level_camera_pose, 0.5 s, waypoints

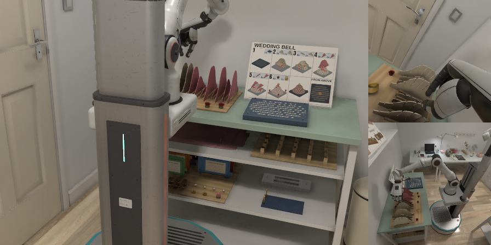R 12 399 2064, -9 100 3, -90 -9 43, 1, tips 21 50 177, 22 83 178, 9 62 106, -14 58 93, -30 56 85. Base. Camera 1372, 1 35 94, 100 -2 0
R503600766491600503410491543001t500500500i500500500m500500500r500500500l500500500 B500500500

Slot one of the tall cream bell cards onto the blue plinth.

R503610767491600502410491543002i500501500r500500499
